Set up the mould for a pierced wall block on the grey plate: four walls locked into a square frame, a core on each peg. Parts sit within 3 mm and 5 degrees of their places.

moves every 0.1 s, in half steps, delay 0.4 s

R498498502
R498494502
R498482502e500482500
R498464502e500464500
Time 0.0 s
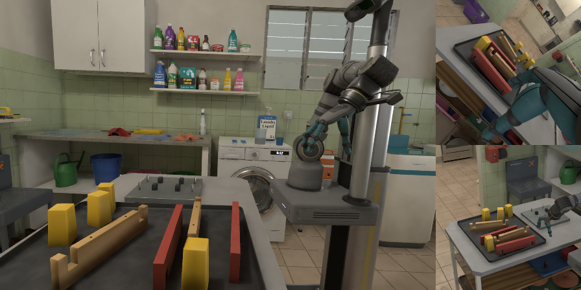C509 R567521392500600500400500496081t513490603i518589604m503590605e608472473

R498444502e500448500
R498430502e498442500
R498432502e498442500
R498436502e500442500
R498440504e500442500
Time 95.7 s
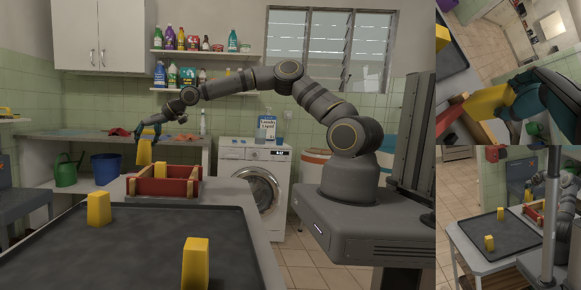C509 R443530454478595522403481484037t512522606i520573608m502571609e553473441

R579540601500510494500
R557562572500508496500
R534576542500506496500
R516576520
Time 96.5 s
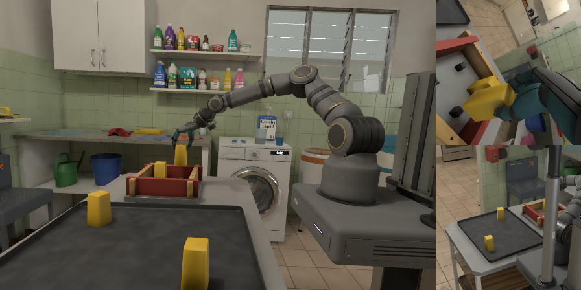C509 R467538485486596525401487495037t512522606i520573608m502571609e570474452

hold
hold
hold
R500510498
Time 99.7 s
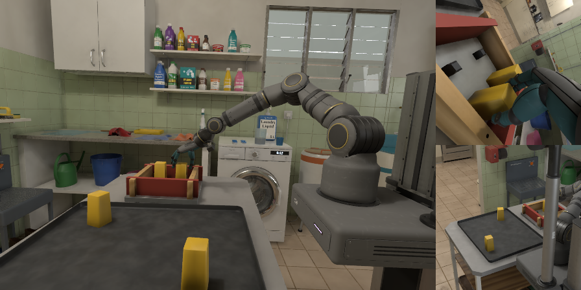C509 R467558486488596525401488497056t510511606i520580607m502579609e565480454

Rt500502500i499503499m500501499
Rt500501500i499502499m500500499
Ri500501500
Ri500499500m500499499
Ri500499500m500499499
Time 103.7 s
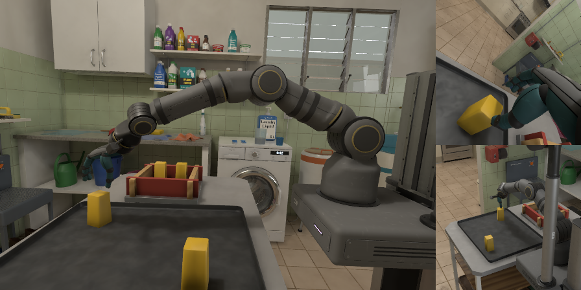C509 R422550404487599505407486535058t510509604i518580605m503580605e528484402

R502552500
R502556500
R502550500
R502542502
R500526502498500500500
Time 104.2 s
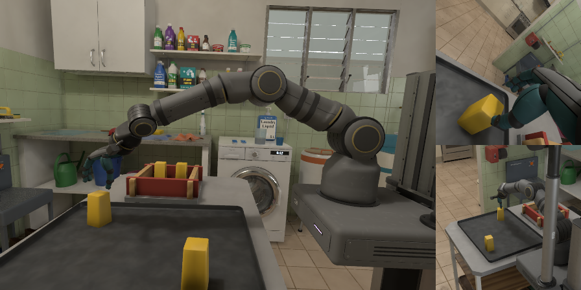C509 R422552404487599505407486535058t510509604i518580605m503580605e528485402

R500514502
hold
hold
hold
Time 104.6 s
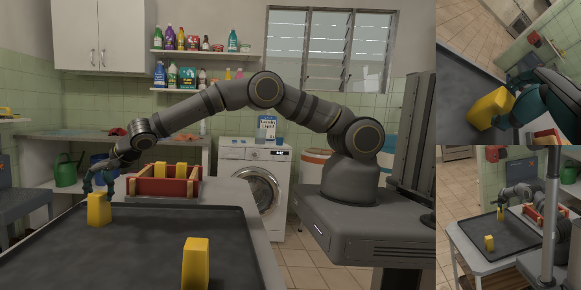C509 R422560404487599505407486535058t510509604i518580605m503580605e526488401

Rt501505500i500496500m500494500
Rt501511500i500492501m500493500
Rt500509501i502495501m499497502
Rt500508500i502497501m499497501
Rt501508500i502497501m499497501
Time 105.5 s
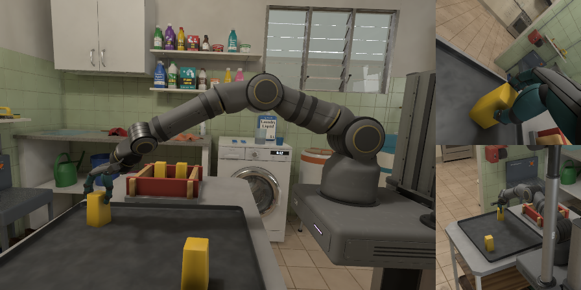C509 R422562404487599505407486535042t511519605i520574606m502574607e526489401

Rt501511498i500495501m500496501
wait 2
Ri500494500
hold
R500498500
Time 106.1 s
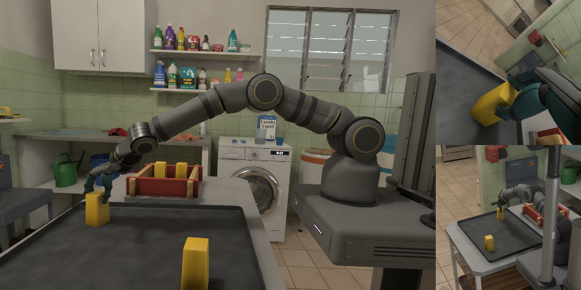C509 R422562404487599505407486535038t511524605i520575607m502574608e526489401

R500486500
R500470500
R500450502
R500436502e512474514
R500420502e514470516
R500410502e516468516
R500408502
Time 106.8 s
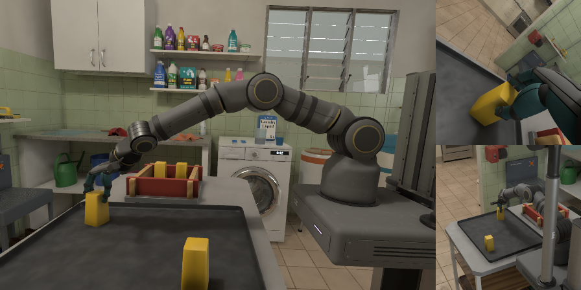C509 R422561404487599505407486535037t511524605i521574607m502574609e526489401

R502416500
R502440500
hold
hold
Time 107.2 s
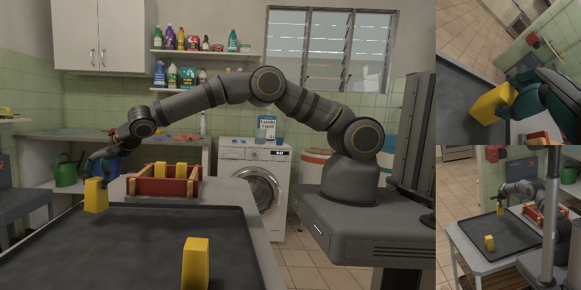C509 R422550404487599505407486535037t511524605i521574607m502574609e528484403

hold
hold
R502480506
R504464514
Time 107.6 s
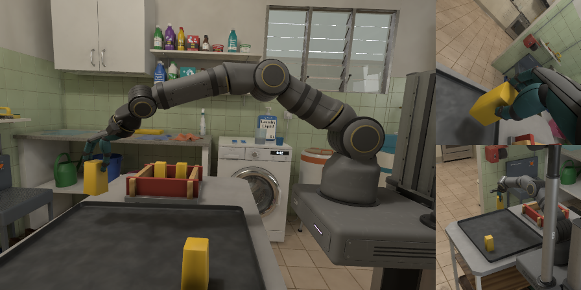C509 R422539404487599505407486535037t511524605i521574607m502574609e530481404

R514450536500498500500
R524450558500496500500
R537460590500490500500
R545470612500486500500
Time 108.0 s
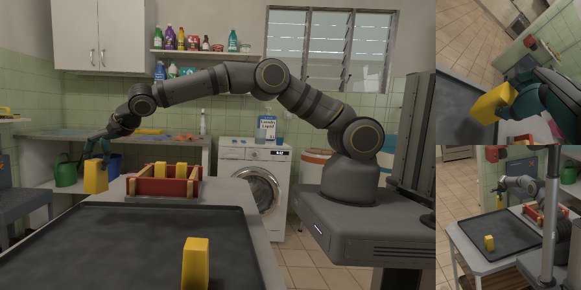C509 R422538404487599505407486535037t511524605i521574607m502574609e530481404

R551482632500482498500
R555490642500478498500
R559496648500476498500
R559498650500474498500
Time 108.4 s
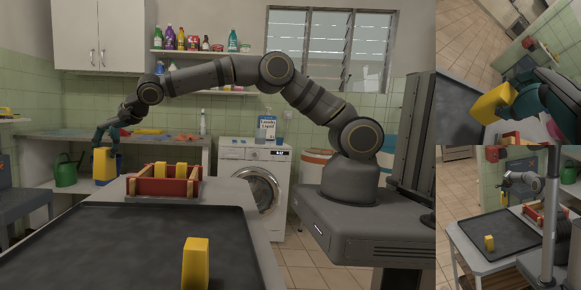C509 R425532411487599505407486533037t511524605i521574607m502574609e534476409

R559500650502474500500e555516612
R559508648502474500500
R553524636502476500500
R547542618500480500500
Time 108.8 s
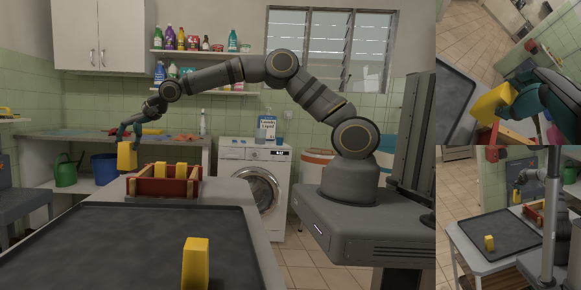C509 R434530435487599503403487521037t511524605i521574607m502574609e541471422

R533562582500484500500
R518576548
R508576520500494500500
R504566506
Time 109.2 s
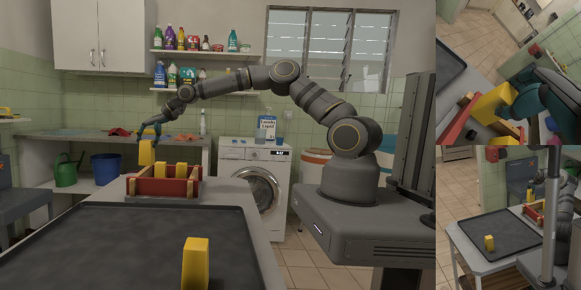C509 R443532457487599502401487508037t511524605i521574607m502574609e549474438

R502544502
hold
hold
hold
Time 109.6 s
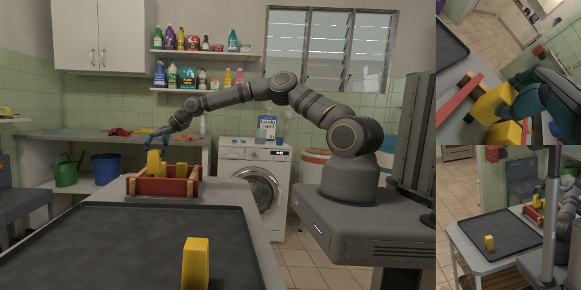C509 R446543465487599501401487502037t511524605i521574607m502574609e552481446

hold
hold
hold
R500498498
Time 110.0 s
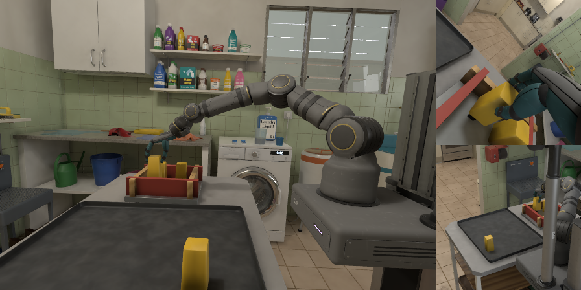C509 R446548465487599501401487502037t511524605i521574607m502574609e551483448

hold
hold
R500498498
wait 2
R500510498
R500522498
R500528498
R500526500
R500524500
R500524500
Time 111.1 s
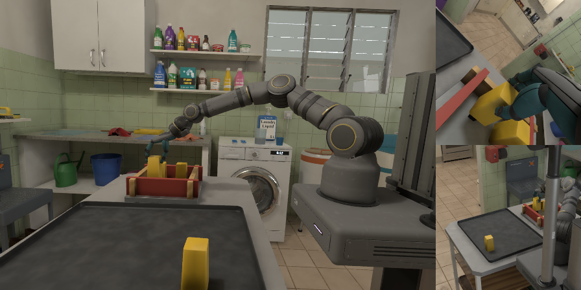C509 R446548465487599501401487502037t511524605i521574607m502574609e551483447

R500526500
R500526500
R500526500
R500522498
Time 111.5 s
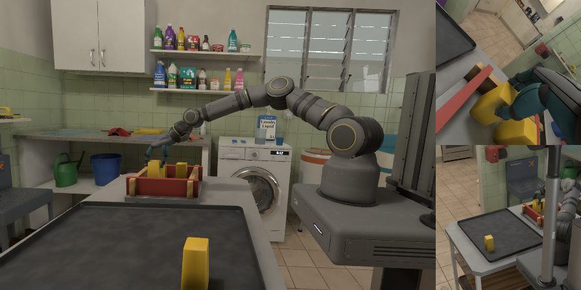C509 R446552465487599501401487502037t511524605i521574607m502574609e550485448

R500516500
hold
R500502500
hold
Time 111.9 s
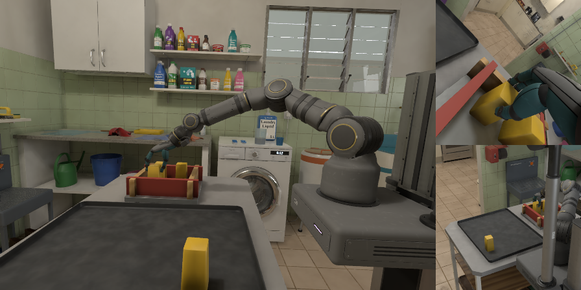C509 R446557465487599501401487502037t511524605i521574607m502574609e550486448

hold
Rt499492500i500503500m500506500
Rt498488500i500504500m500508500
Rt499488500i500505500m500508500
Rt499488500i500504500m500502500
Rt499491499m500499499
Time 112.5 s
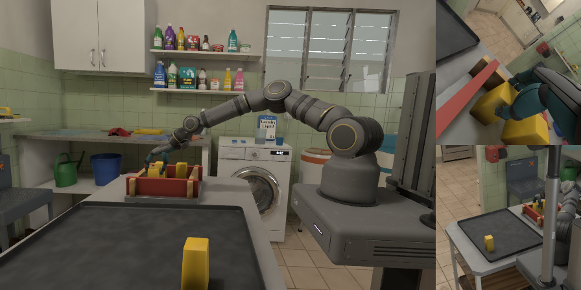C509 R446558465487599501401487502037t511524605i521574607m502574609e549487449

Ri500503499
Rt499497499i500503499m500498499
Rt499499499i499503499
hold
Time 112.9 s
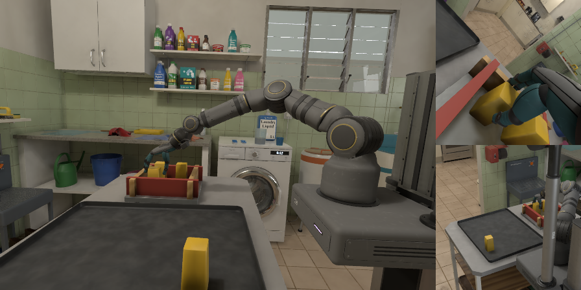C509 R446558465487599501401487502056t510512606i521580607m502581609e549487449

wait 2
R500474500
R500448494i500503499
R502422474
R506416442t500502500i500504499m501500499
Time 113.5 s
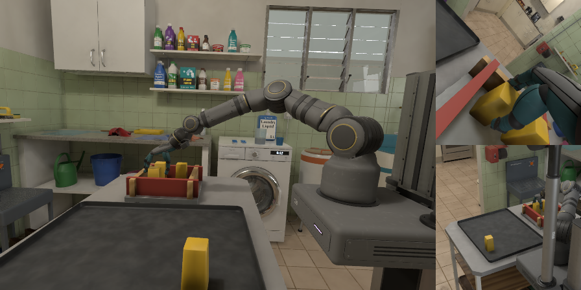C509 R446558464487599501401487502061t508506604i520581607m502578608e549487449

R511432400t501503500i500504499m501502498
R515456362m501503498
R519478338m500502498
R521492328m500500499
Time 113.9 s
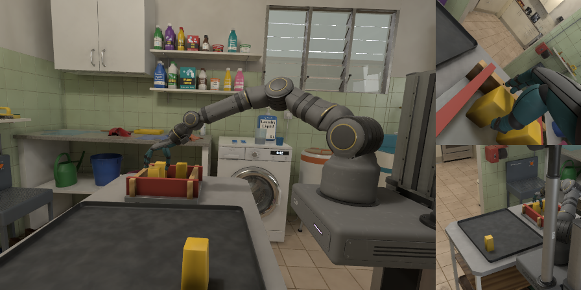C509 R446552464487599501401487502061t508506604i520580607m502578608e550484448

R525496326500502500500t500501500
R531500326
R537498326498504500500
R545498328
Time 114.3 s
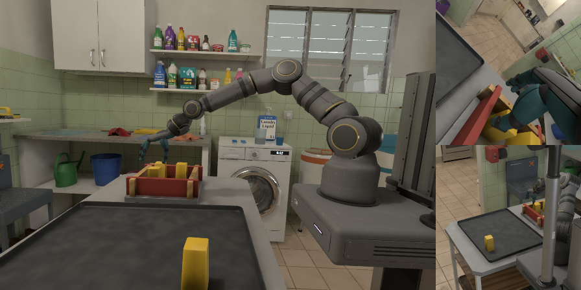C509 R448544446487599502401487502060t509508604i520583606m503580606e552471438

R555498334
R563496339500502500500e543468370
R573496343500502500500e557474380
R583496345e567478395
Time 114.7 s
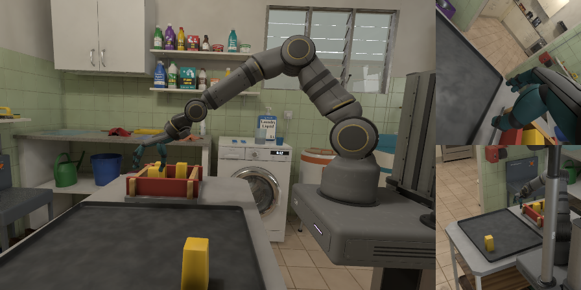C509 R452544419487599502401487503060t509509604i520583606m503580606e551461418

R593498347498502500500e573482411
R599498351e575484435
R603498355498504502500e570486459
R605500361
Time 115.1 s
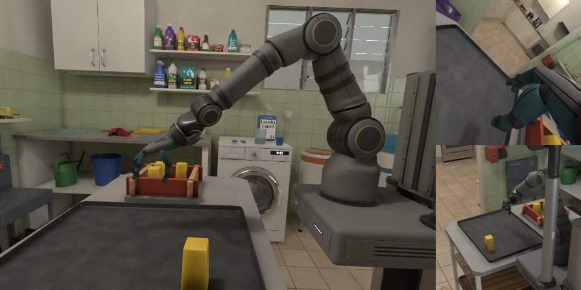C509 R460544397487599502401487504059t509509604i520583606m503580606e557455398

R597506373
R587514389
R565530415
R548540442
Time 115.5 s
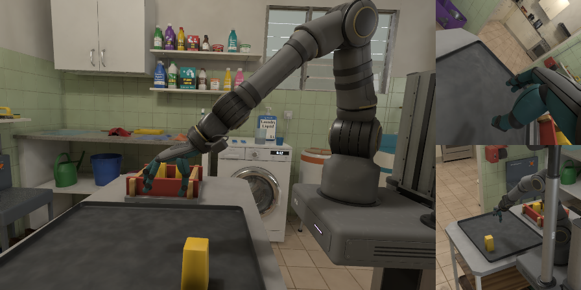C509 R475543371487599501401487505059t509509604i520583606m503580606e568453386

R526536468
R512522486
R504510496
hold
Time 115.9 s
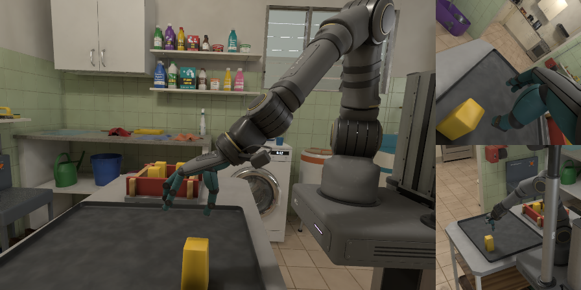C509 R489545352486599501401486507059t509509604i520583606m503580606e574452383

hold
hold
hold
hold
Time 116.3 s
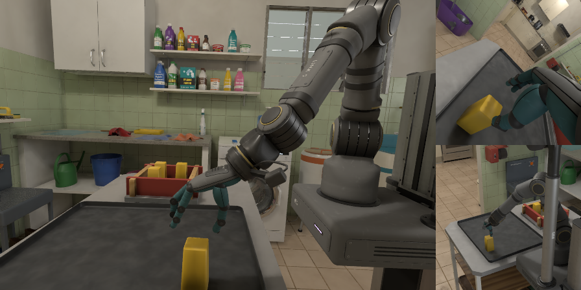C509 R493550348486599501401486507059t509509604i520583606m503580606e574453379

hold
R498500504
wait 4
R500518502
R500536502
R502552502
